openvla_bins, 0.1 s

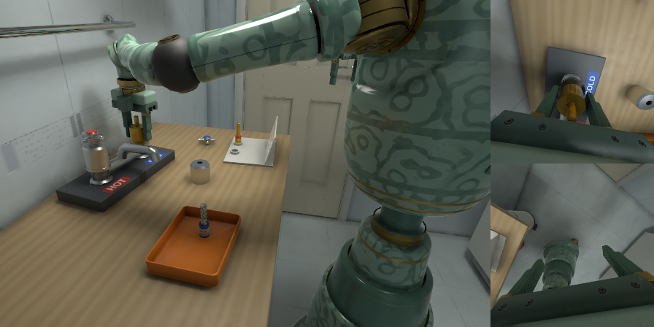R 354 -301 1074, -3 89 45, 81 -24 53, 110. L -294 -81 826, -3 89 45, 92 20 -32, 50. Base. Camera 409, 3 -89 -45

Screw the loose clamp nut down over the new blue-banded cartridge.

128 128 128 128 128 128 255 128 127 128 128 93 109 116 128 128 128
